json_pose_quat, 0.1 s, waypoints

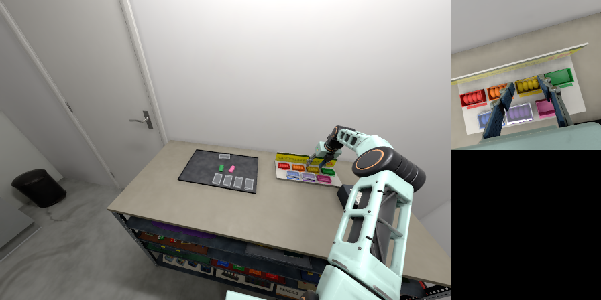R 752 -245 66, 34 0 -94, 0 -100 0, 61. Base. Camera 6 151 665, 79 15 -60, 18 -98 0
{"arm": {"position": [0.752, -0.245, 0.066], "rotation": [0.002, -0.985, 0.000, -0.174], "gripper": 0.061}, "base": [0.000, 0.000, 0.000]}

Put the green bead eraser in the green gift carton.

{"arm": {"position": [0.745, -0.206, 0.076], "rotation": [0.012, -0.982, -0.054, -0.178], "gripper": 0.068}, "base": [0.000, -0.001, 0.000]}
